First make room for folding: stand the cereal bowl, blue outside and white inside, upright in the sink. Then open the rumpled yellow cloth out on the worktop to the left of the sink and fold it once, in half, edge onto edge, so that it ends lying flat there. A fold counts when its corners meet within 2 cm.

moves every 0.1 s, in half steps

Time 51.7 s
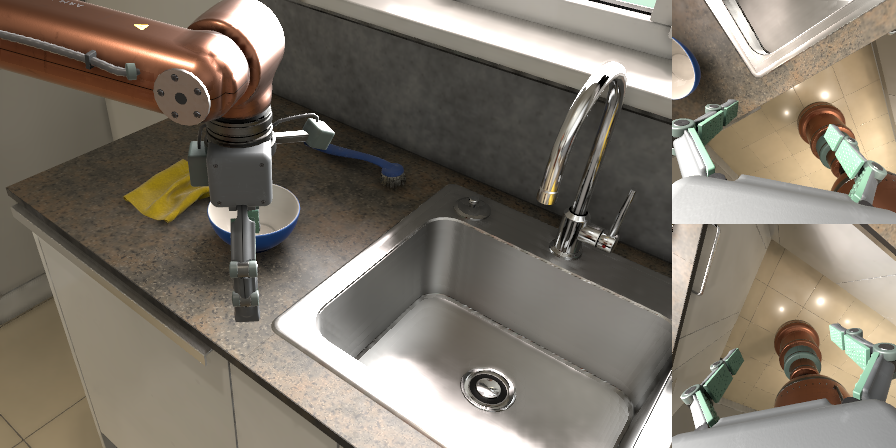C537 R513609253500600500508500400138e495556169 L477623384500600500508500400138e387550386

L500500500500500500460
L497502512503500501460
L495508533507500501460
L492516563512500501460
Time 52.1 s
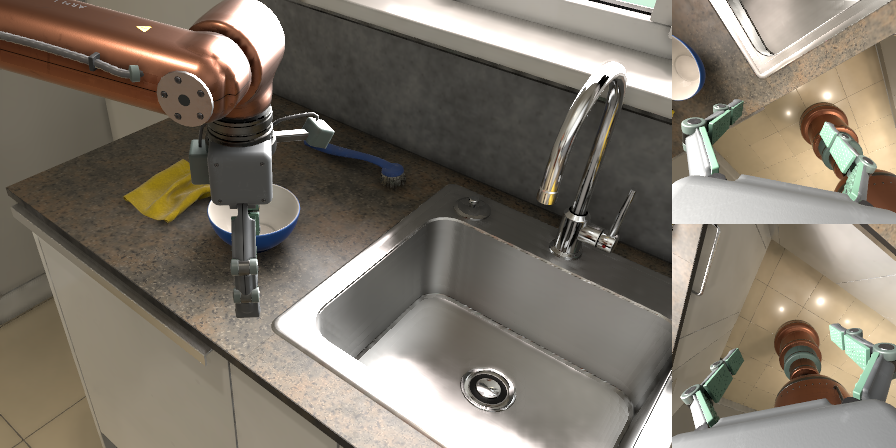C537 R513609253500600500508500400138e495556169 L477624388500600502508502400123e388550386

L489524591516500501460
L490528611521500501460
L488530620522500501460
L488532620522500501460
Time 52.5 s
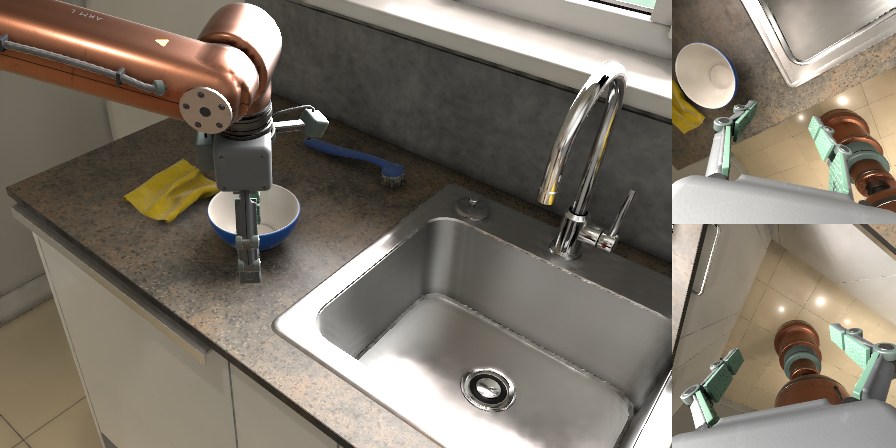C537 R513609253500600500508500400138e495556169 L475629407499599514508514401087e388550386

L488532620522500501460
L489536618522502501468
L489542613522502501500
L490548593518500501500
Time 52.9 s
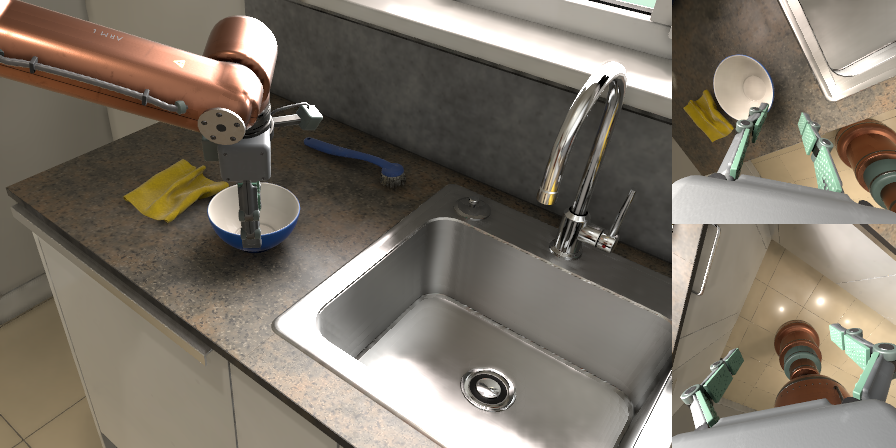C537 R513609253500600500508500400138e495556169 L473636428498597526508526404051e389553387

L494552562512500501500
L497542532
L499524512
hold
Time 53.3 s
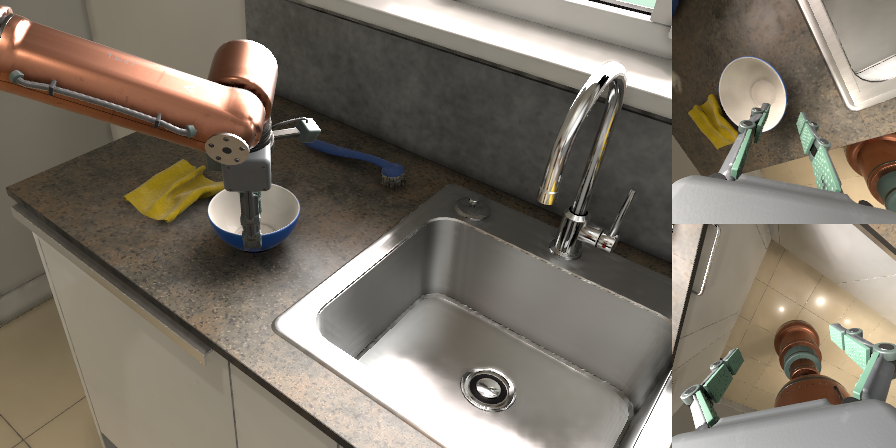C537 R513609253500600500508500400138e495556169 L472643435497596529507529405050e391557389

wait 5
L499498498
hold
hold
L500518504
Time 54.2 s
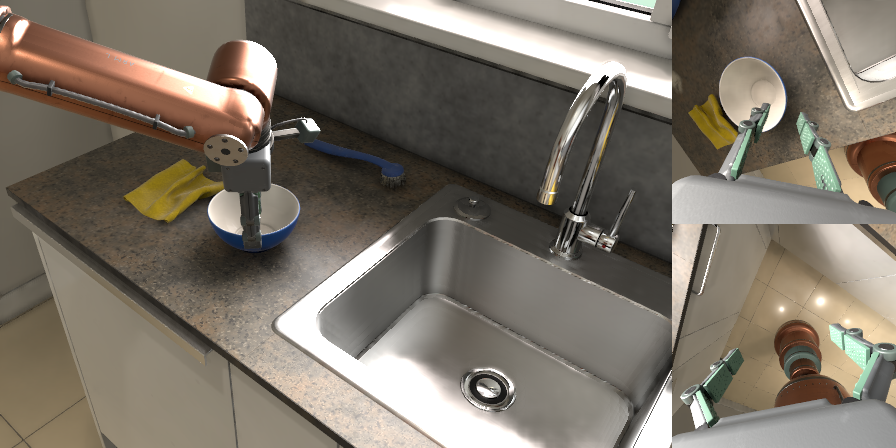C537 R513609253500600500508500400138e495556169 L472642435498596529507529405050e391557389

L498536510
L498552514
L499550516
L498536510
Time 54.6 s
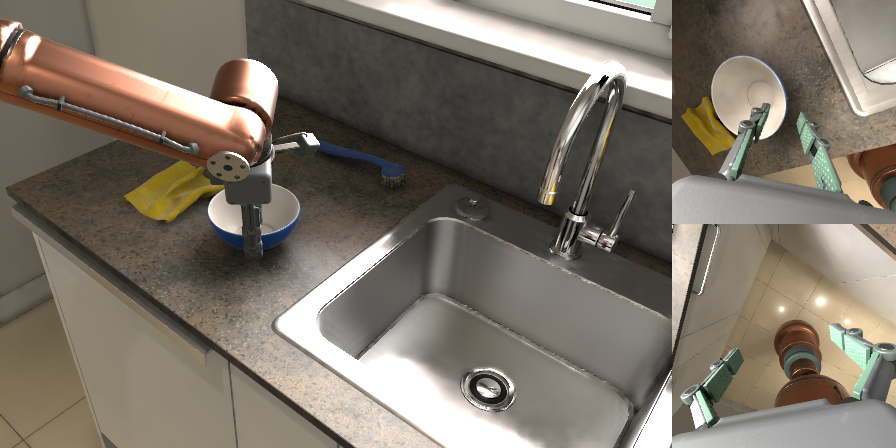C537 R513609253500600500508500400138e495556169 L472650437497596529507529405050e392560390

hold
hold
L499498498500500500460
L499498498500500500460
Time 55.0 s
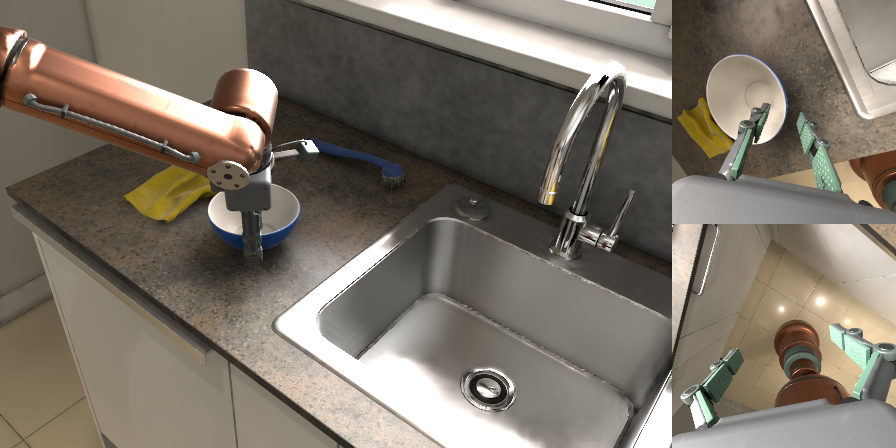C537 R513609253500600500508500400138e495556169 L472652437498596529507529405048e393561391

L499498498500500500460
L502498499500500500460
L500498500500500500466
hold
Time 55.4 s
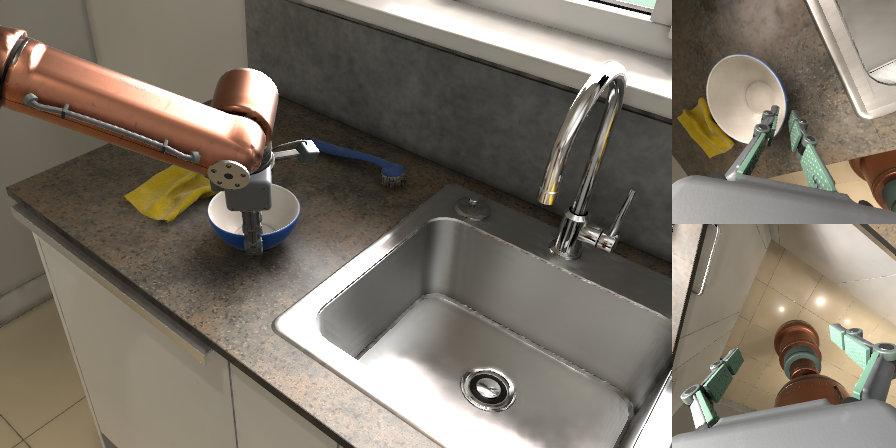C537 R513609253500600500508500400138e495556169 L472652437497596529507529405016e393561391

L499500498
hold
hold
hold
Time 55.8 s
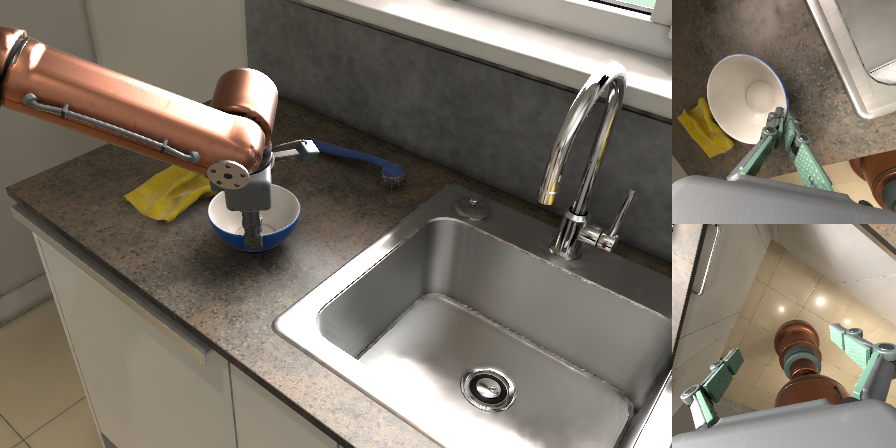C537 R513609253500600500508500400138e495556169 L472652437497596529507529405005e393561390

hold
hold
L505478496
L514456491
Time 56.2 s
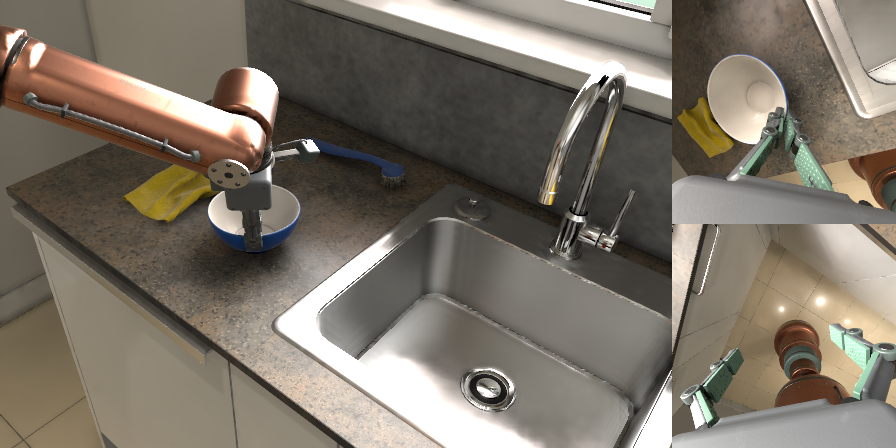C537 R513609254500600500508500400138e495556169 L472651437497596529507529405005e393561390

L538428482
R498498496 L559420470
L587438455
L602464448
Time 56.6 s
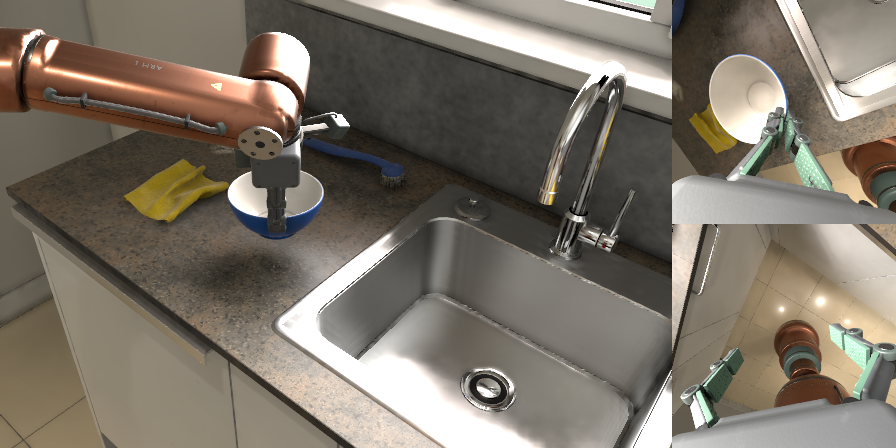C537 R513609253500600500508500400138e495556169 L481639432497596528508529404005e397567392

L613488443
L614496442
L615496440
L613496439e612558479
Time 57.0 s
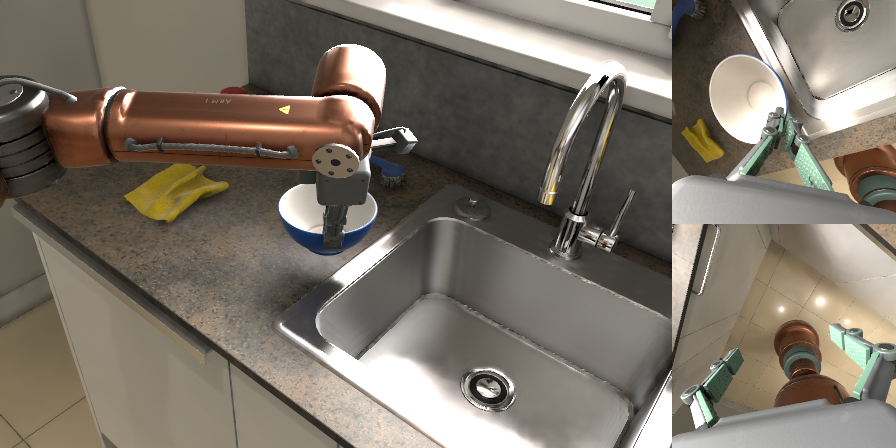C537 R513609253500600500509500400138e495556169 L504638421497596528508528404005e415586394

L613496439
L614498441
L614498441
L614502441
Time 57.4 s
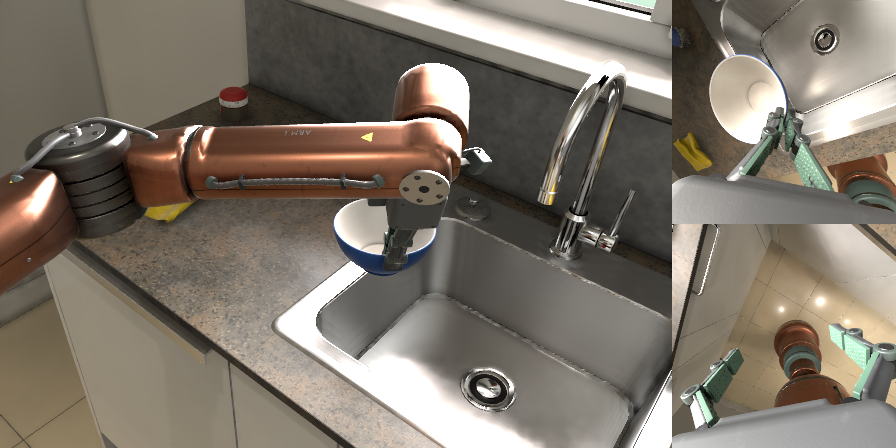C537 R513609253500600500508500400138e495556169 L525639410497596528507528404005e437593387

L608518443
L599538447
L576572460
L554598473
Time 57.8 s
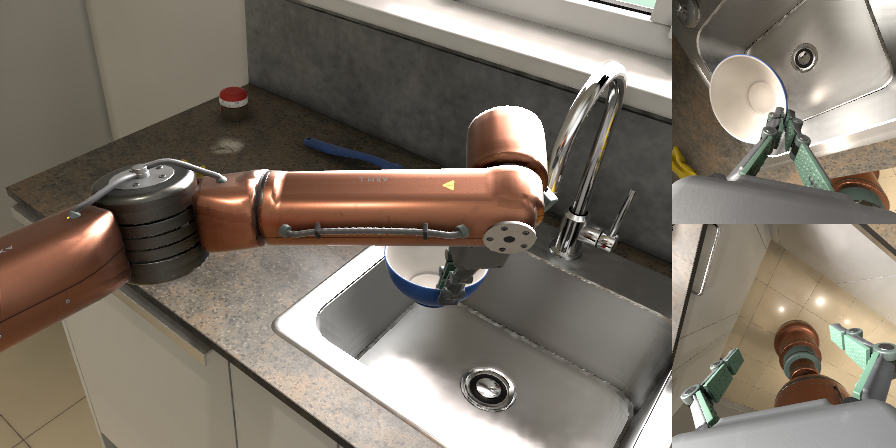C537 R513609253500600500508500400138e495556169 L542647401497596528507529404005e455598375

L525618486
L508624494
L498628501e493552494
L496628502
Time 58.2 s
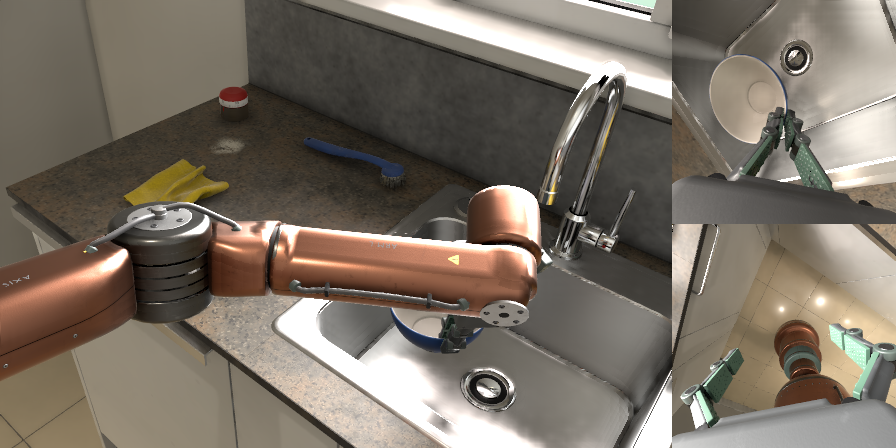C537 R513609253500600500509500400138e495556169 L544667400497596528507529404005e457608372

L496622502
L497610499
L497586499
L497562499
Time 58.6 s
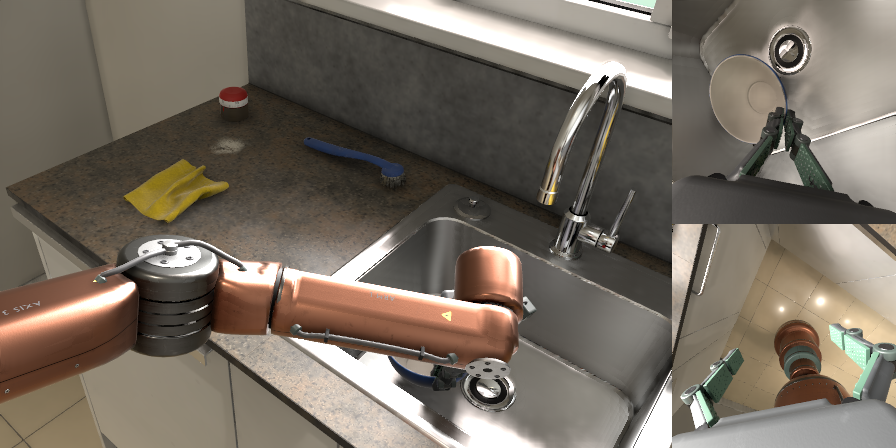C537 R513609253500600500508500400138e495556169 L544689400497596528507528404005e457617368

L498540501
L497532499
L497520499
hold
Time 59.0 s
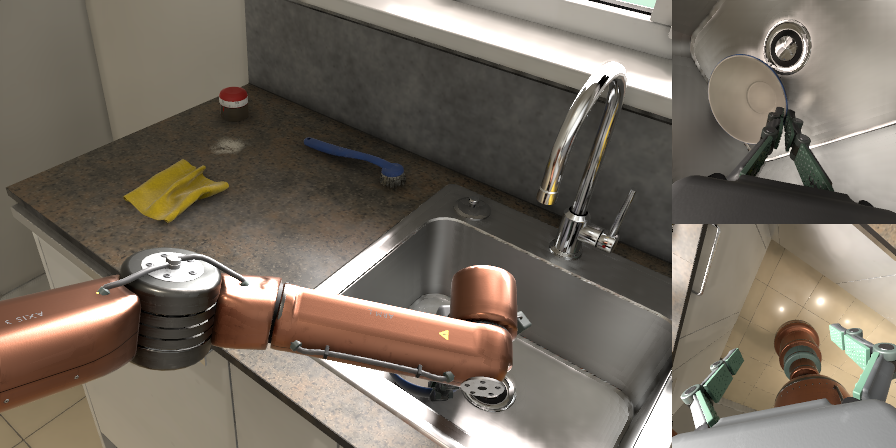C537 R513609253500600500508500400138e495556169 L544694400498596529507529405005e458620367

hold
hold
L500502500500500500534
hold
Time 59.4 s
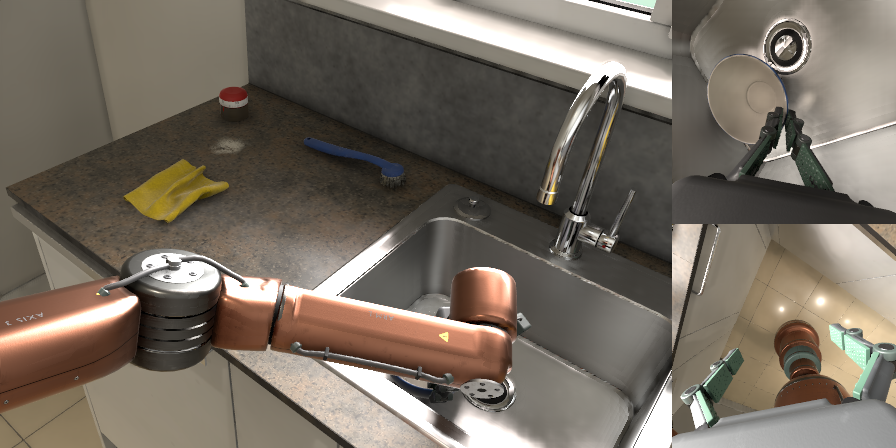C537 R513609253500600500508500400138e495556169 L544695400497596530507530405011e458620367

L500500500
hold
hold
hold
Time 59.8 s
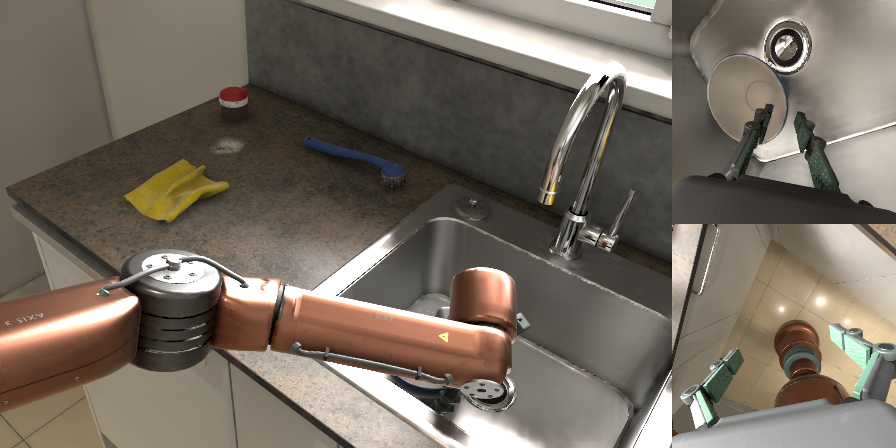C537 R513609253500600500509500400138e495556169 L544695400497596529507530405040e458620367

L499494498
L499476494
L499450489
L501416484
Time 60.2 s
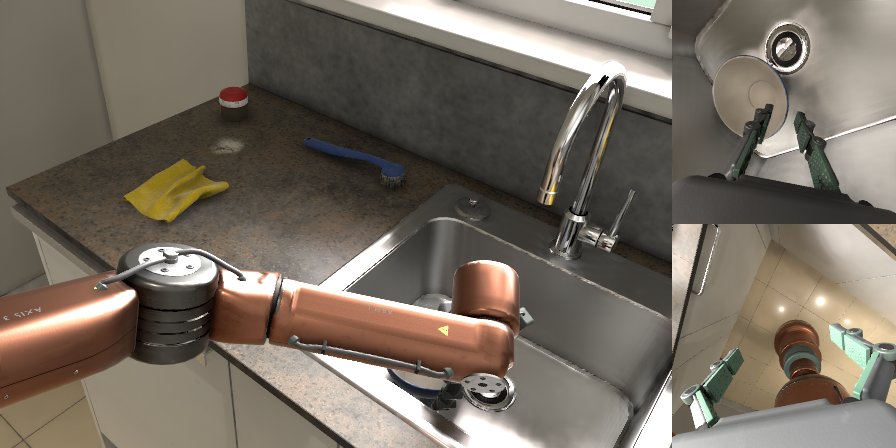C537 R513609253500600500508500400138e495556169 L544689399498595530507530405040e457619368

L501390478
L502376475e497444521
L498372477500498500500
L486374489499496498500
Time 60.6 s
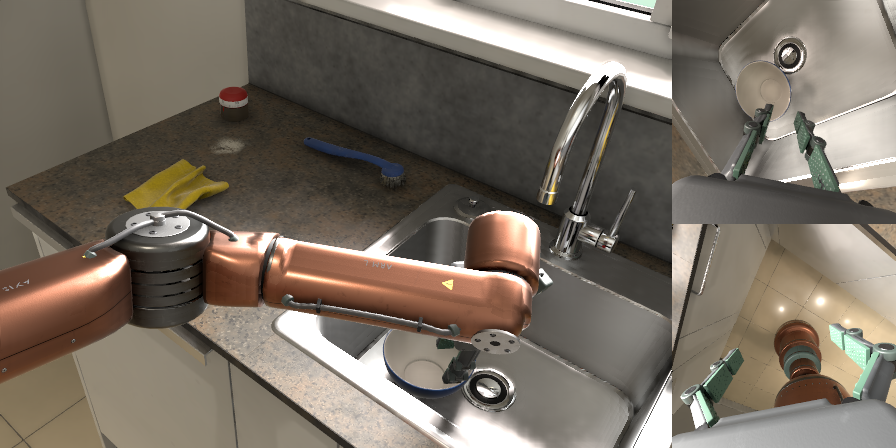C537 R513609253500600500508500400138e495556169 L544668395498595530508530405040e456610372

L466382503499492498500
L439406530498488496500
L419434553498484492500
L404464573498480492500
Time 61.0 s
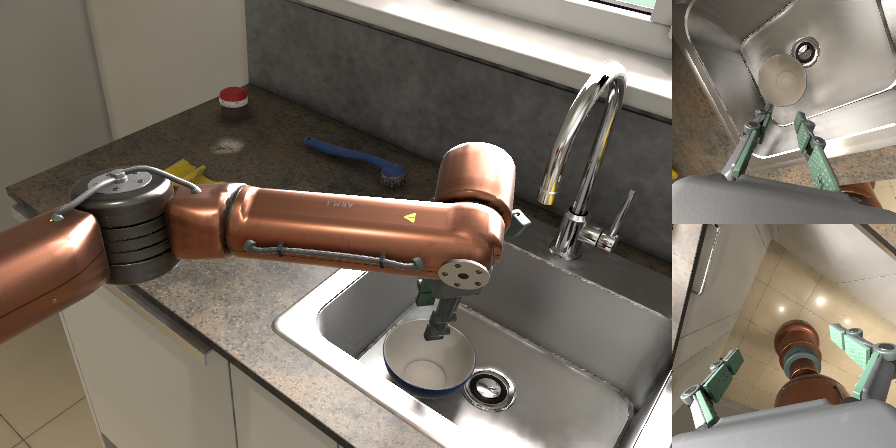C537 R513609253500600500509500400138e495556169 L533652401500596530516529406040e447603380

L399480582498480490500
L397490583498480490500
L397490583498480490500e390456547
L399492582498480492500
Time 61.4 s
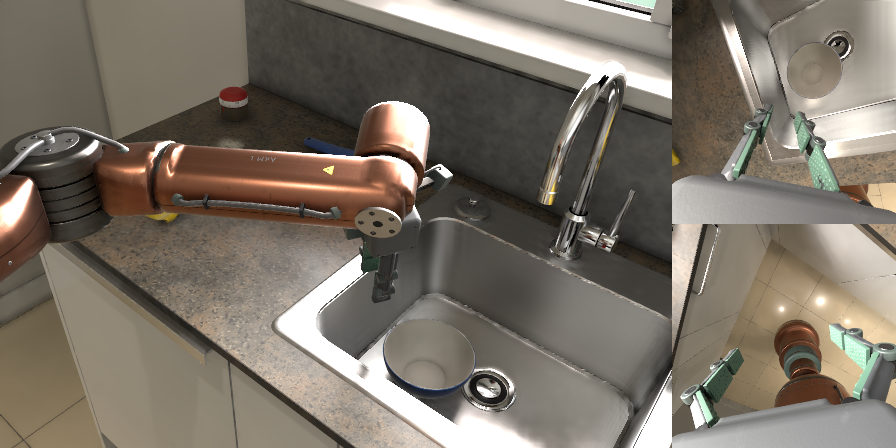C537 R513609253500600500508500400138e495556169 L515650416503596529530527408040e427598390

L399490582498480492500
L399492582498480490500
L397492583498480490500
L397490583498480490500
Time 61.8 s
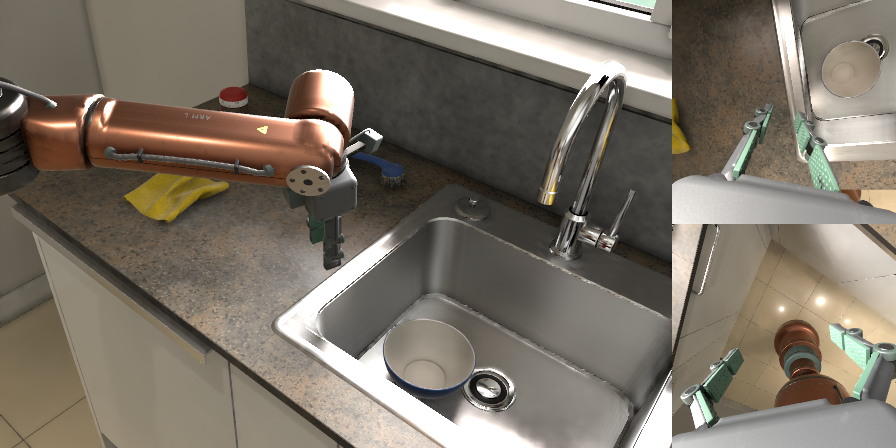C537 R513609253500600500508500400138e495556169 L497649431505596528542523412040e408586395

L398490580498480490500
L398490580498480490500
L400490580498480492500
L399490582498480492500
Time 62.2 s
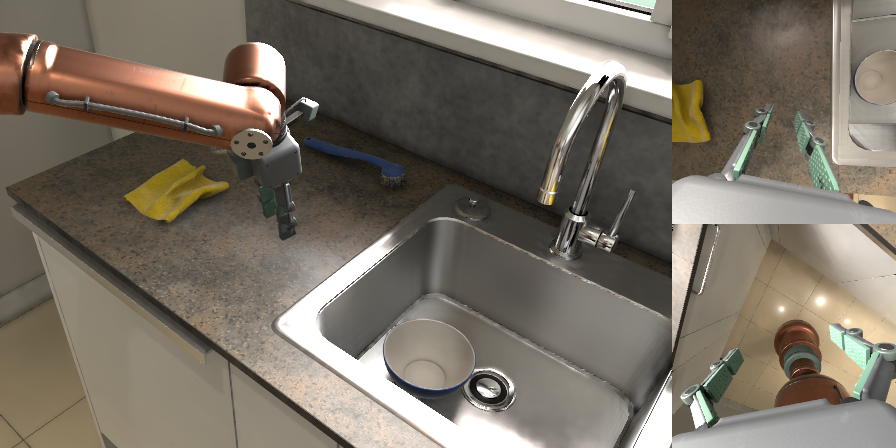C537 R513609253500600500508500400138e495556169 L479647446507596527554519418040e395568392

L399490582498480490500
L399490582498480490500
L397488583498480490500
L397490583496480491500
